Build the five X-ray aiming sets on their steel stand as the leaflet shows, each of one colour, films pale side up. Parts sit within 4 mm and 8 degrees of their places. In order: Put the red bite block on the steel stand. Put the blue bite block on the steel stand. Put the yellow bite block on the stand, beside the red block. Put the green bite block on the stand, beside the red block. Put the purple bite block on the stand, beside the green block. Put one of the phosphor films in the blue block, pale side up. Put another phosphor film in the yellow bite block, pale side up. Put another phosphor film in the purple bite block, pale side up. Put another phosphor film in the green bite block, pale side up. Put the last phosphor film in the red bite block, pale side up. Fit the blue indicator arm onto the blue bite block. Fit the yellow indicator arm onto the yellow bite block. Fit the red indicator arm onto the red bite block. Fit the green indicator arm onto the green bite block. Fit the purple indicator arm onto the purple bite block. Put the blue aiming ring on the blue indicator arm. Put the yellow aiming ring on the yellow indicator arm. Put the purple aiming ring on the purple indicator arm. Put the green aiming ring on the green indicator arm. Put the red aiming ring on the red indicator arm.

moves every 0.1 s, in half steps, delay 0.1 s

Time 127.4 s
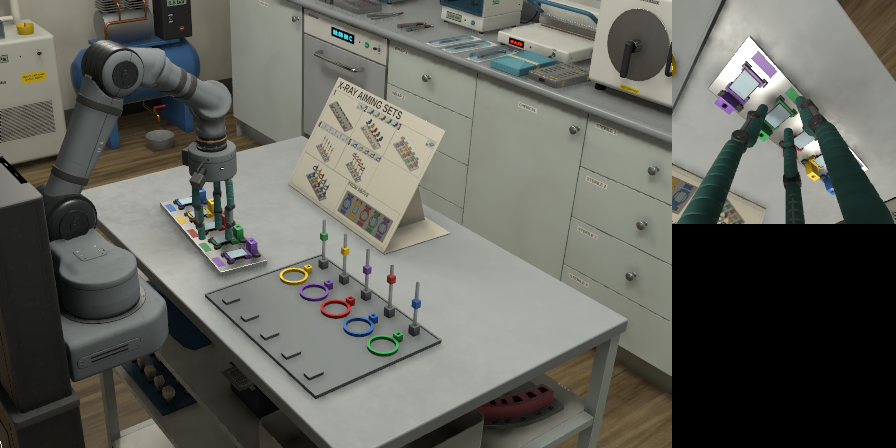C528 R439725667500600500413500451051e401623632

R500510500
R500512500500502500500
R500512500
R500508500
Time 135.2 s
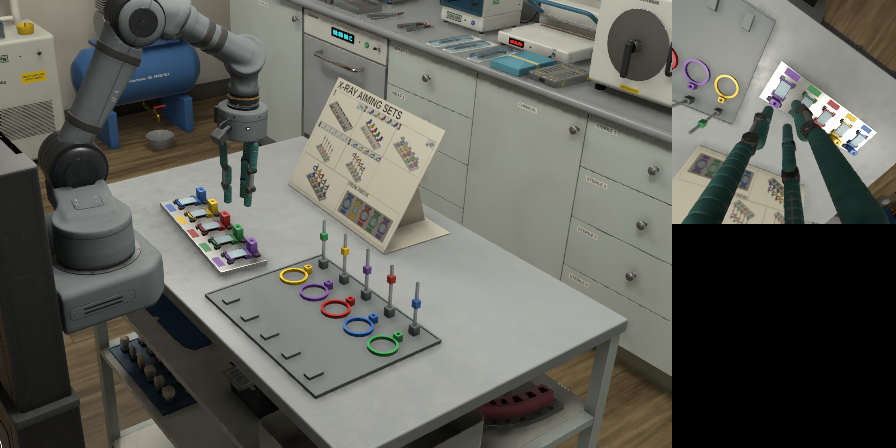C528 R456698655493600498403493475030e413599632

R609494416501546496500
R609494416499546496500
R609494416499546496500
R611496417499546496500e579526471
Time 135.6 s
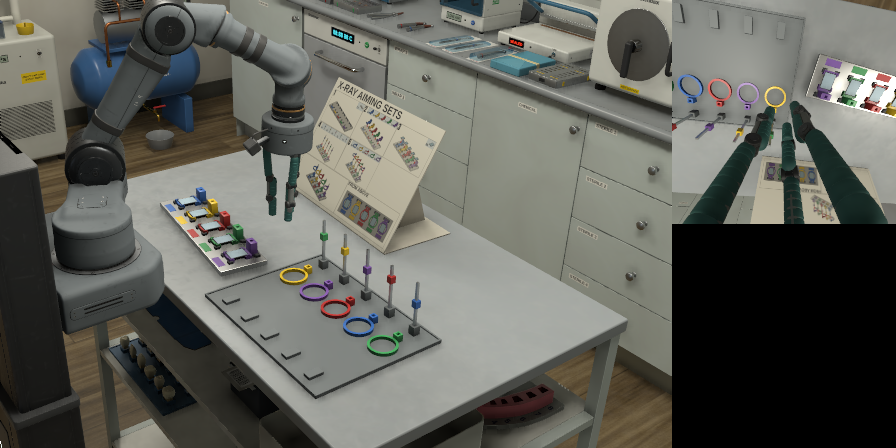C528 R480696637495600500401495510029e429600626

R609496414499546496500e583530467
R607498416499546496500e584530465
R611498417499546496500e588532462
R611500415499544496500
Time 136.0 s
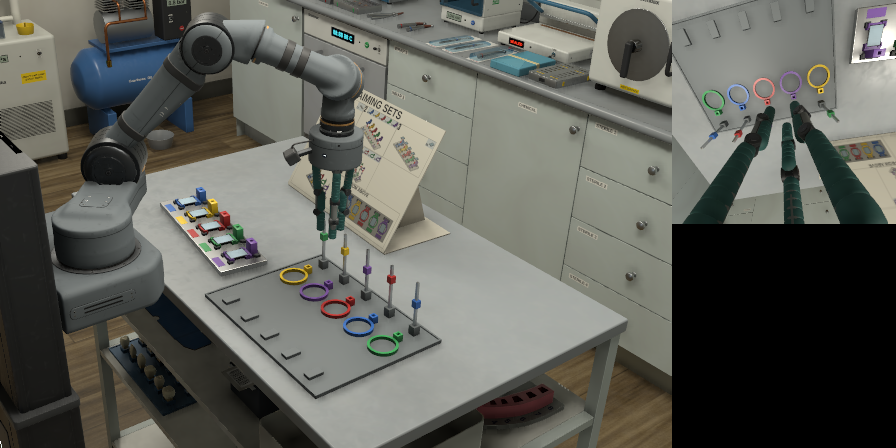C528 R504695618497600501410497544029e447606618

R611504415499544496500
R609506418499544496500
R599508425499540494500
R586512435499534494500
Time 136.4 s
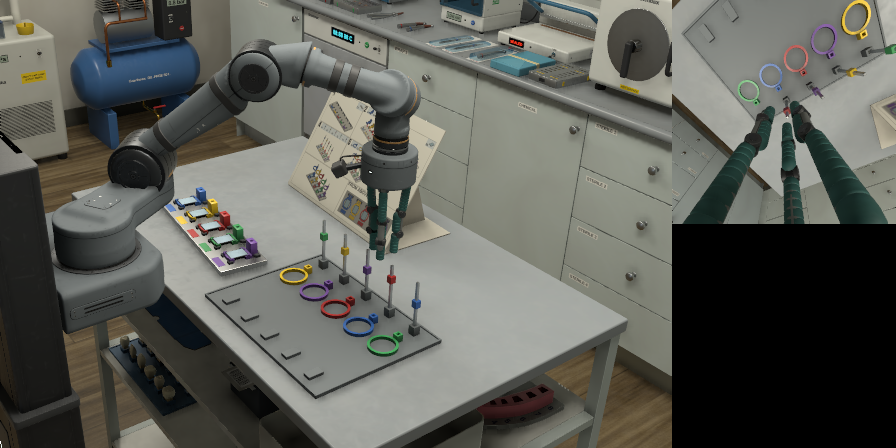C528 R528696600498600500430499572029e469614608

R561518456499524496500
R536522475499514496500
R515514492
R504504503500500498500
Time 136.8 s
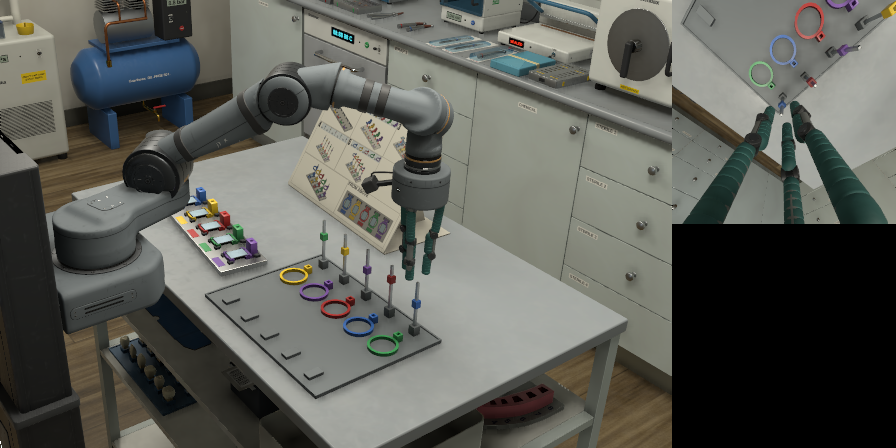C528 R540700591499600499443500582029e482622601

hold
hold
R502506502500496498500
R502514502502494498500
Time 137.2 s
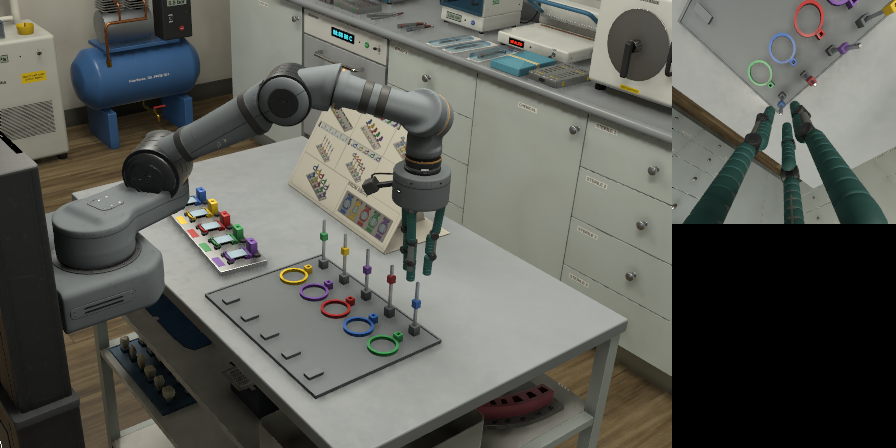C528 R540701591500600499443501582029e482622600

R500522502e502516500
R500530500
R500552502
R500568500
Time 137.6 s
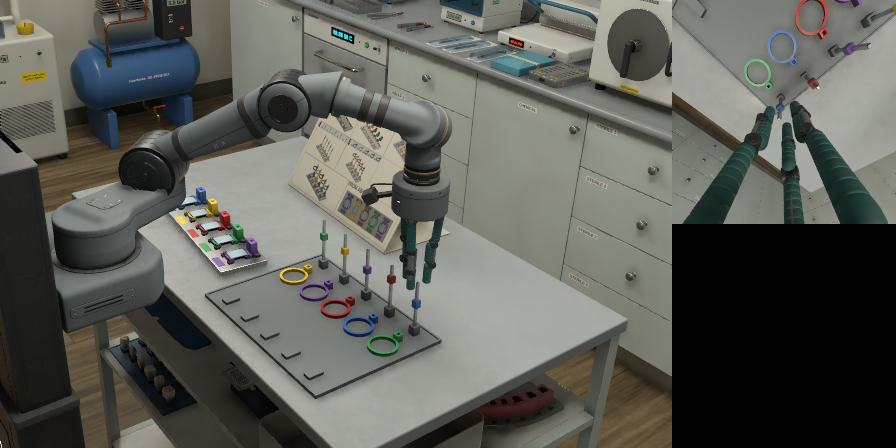C528 R540706591500600500441500581029e482625601

R500556500
R500528500
R500510500
R500504500
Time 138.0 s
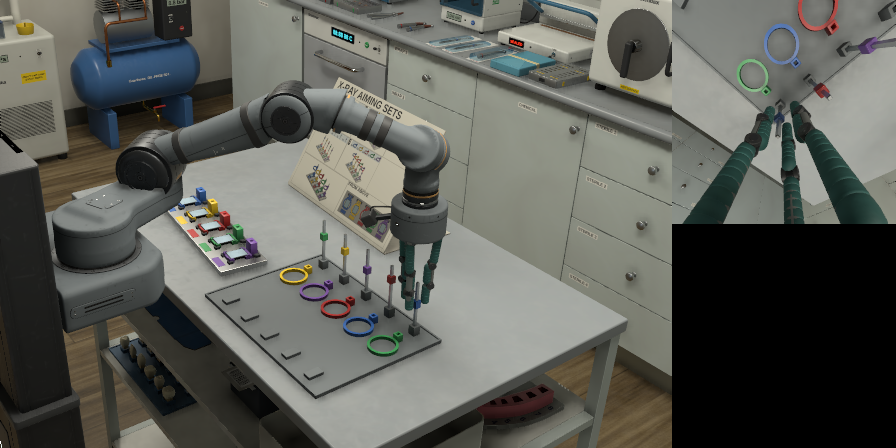C528 R540717591500600500441500581029e483630601

hold
hold
hold
R500500500500500500484
hold
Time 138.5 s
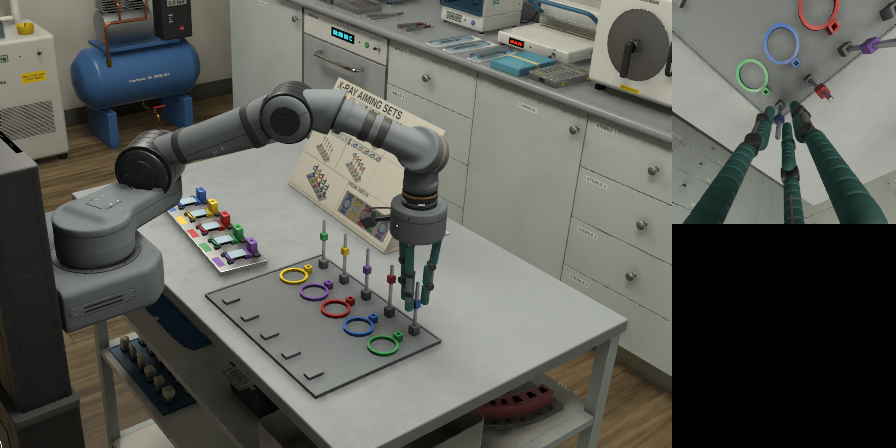C528 R540717591500600500441500581029e483630601

hold
hold
hold
hold
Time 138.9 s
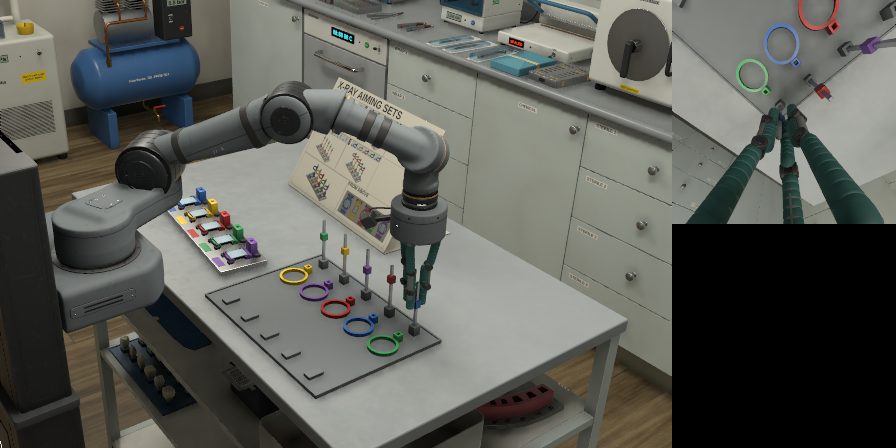C528 R540717591500600500441500581016e483630601

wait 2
R500470500500500500506
R500436500
R498400500
R495380503e488450498
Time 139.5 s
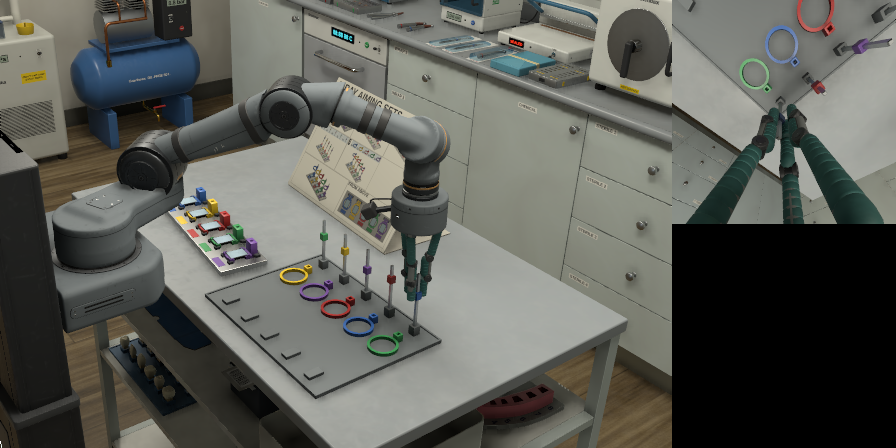C528 R540710591501600500441500581016e482627601

R479378523
R457394546
R431428575500502502500
R411462599
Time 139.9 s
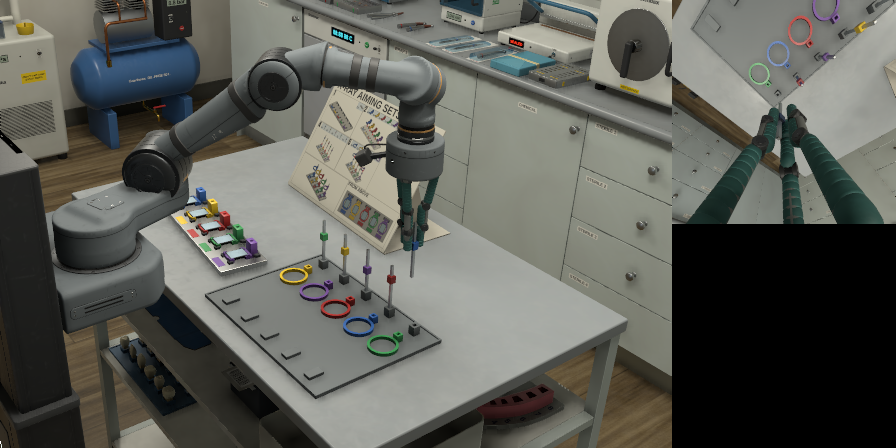C528 R536685596501600500441501581016e476614603

R404486608500504502500
R402496607
R404502606499502504500e413482556
R404506604499502504500e420488551
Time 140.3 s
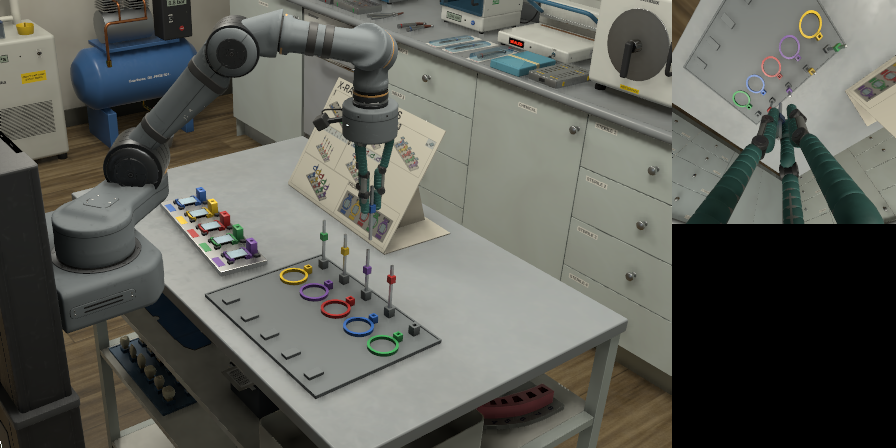C528 R513680621502600500443501582016e451605620

R404510606500502502500e419488547
R404510606500502500500e419486543
R404512604500502502500e428492540
R406514606502502502500e432494537
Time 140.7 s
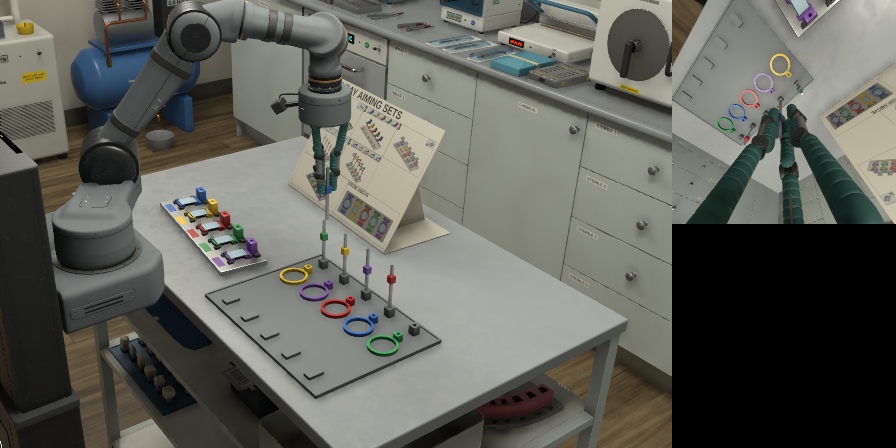C528 R495682641501600500444501583016e437602627

R408516604502502500500e436500535
R406516606502502500500
R404516606502502500500
R406516604502502500500
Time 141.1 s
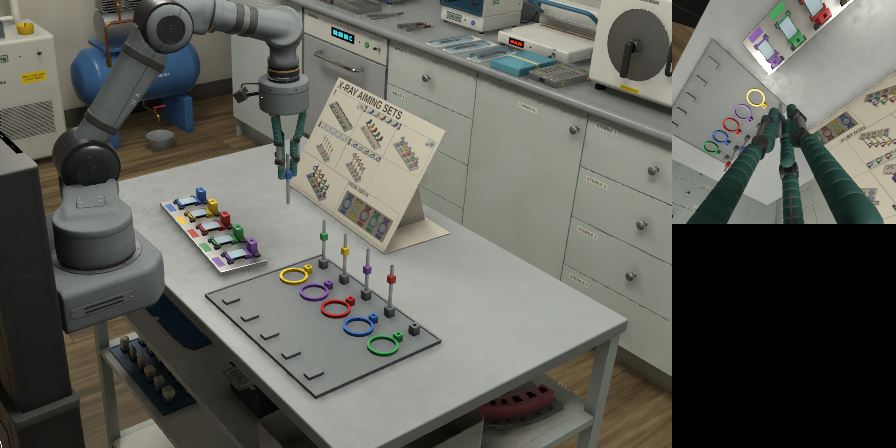C528 R474685664501600500446500584016e423602635

R409518602502502502500
R408518604502502502500
R406520604502502500500
R406520604502502500500e460530553
